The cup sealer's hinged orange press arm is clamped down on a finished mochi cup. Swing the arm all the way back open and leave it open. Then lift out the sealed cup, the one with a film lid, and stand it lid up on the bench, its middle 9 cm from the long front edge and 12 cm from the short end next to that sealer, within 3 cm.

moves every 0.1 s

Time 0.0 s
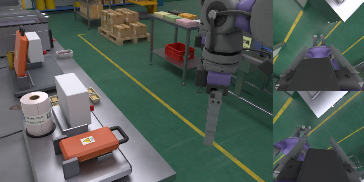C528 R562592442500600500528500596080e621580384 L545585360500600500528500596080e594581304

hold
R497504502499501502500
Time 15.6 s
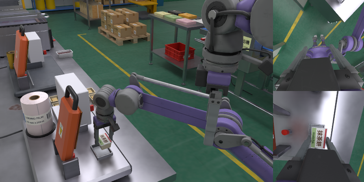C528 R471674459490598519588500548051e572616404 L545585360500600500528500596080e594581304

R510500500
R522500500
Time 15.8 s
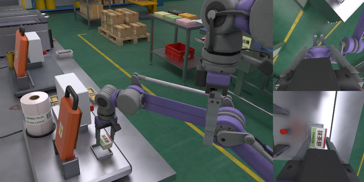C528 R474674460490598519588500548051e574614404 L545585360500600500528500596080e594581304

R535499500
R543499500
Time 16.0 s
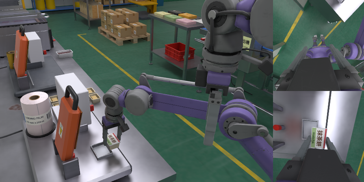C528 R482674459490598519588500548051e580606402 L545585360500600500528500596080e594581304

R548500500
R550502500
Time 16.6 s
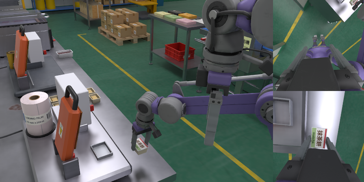C528 R510683459489598519588500548051e600589395 L545585360500600500528500596080e594581304

R515537500
R507535501
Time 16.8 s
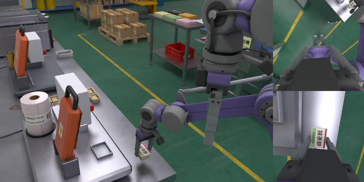C528 R513691459489598519588500548051e600589396 L545585360500600500528500596080e594581304

R502527500
R500518500
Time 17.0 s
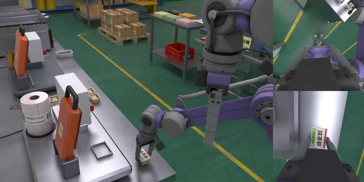C528 R513695460490598519588500548051e598591397 L545585360500600500528500596080e594581304

R500510500
R500506500
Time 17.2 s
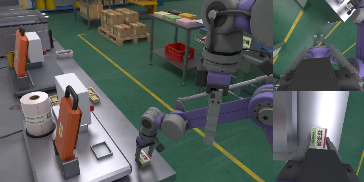C528 R513698459490598519588500548051e597592398 L545585360500600500528500596080e594581304

hold
hold
R500500500500500500519
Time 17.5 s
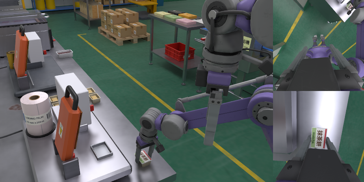C528 R513698459490598519588500548051e597592398 L545585360500600500528500596080e594581304

hold
hold
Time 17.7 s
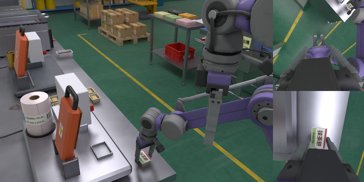C528 R513698459490598519588500548062e597592398 L545585360500600500528500596080e594581304

hold
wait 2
R500499500
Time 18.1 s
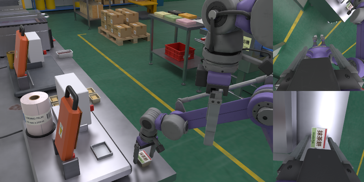C528 R513698459490598519588500548070e597592398 L545585360500600500528500596080e594581304

R500491500
R500480500500500500505
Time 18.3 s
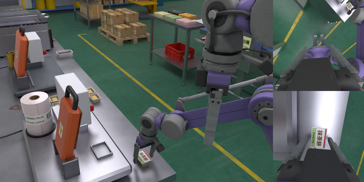C528 R513697459490598519588500548070e597591397 L545585360500600500528500596080e594581304

R502468501
R504460502500500500508
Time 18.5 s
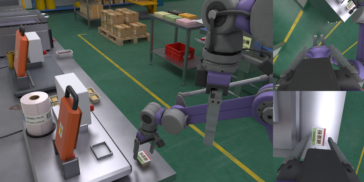C528 R514690460490598519588500548075e600590396 L545585360500600500528500596080e594581304

R507458504
R509460505
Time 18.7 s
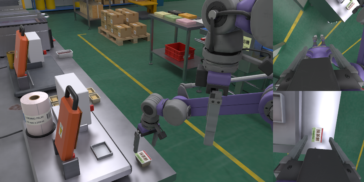C528 R515681460490598518588500548078e603587394 L545585360500600500528500596080e594581304

R508469504
R506479503
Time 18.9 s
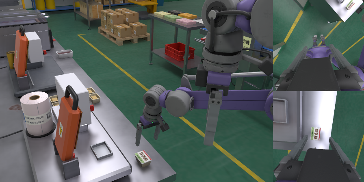C528 R517674461490598518588500548078e606586393 L545585360500600500528500596080e594581304

R503489502
hold
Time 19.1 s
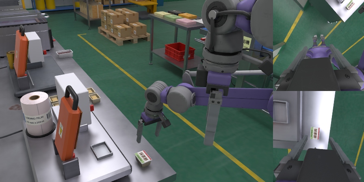C528 R518671462490598518588500548078e607585392 L545585360500600500528500596080e594581304

hold
hold
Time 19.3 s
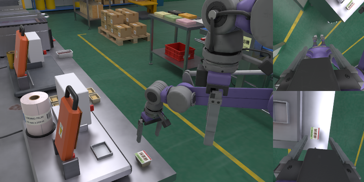C528 R518671462490598519588500548078e607585392 L545585360500600500528500596080e594581304

hold
hold
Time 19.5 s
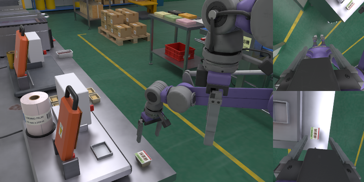C528 R518671462490598519588500548078e607585392 L545585360500600500528500596080e594581304

hold
hold
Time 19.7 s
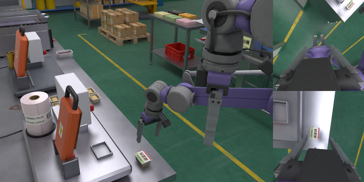C528 R518671462490598519588500548078e607585392 L545585360500600500528500596080e594581304

hold
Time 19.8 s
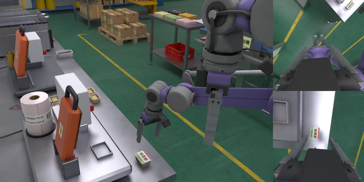C528 R518671462490598519588500548078e607585392 L545585360500600500528500596080e594581304

hold
hold
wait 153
done
